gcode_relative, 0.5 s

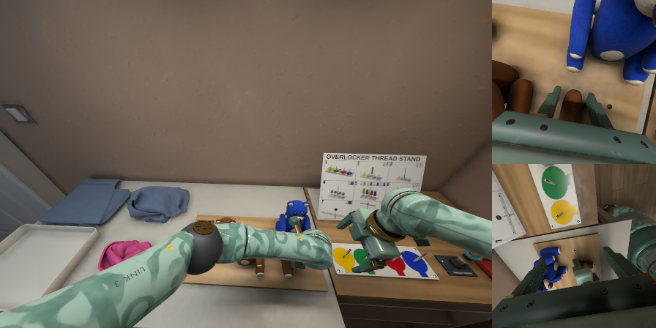R 381 -282 180, 13 15 -98, -99 -1 -13, 106. L 417 -129 39, 35 16 -92, 0 -99 -17, 49. Base. Camera 142 4 657, 79 4 -62, 5 -100 0

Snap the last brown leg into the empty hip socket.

T2 G91 G1 X0.5 Y-0.1 Z0.5 A0.0 B0.0 C0.0 S0.2
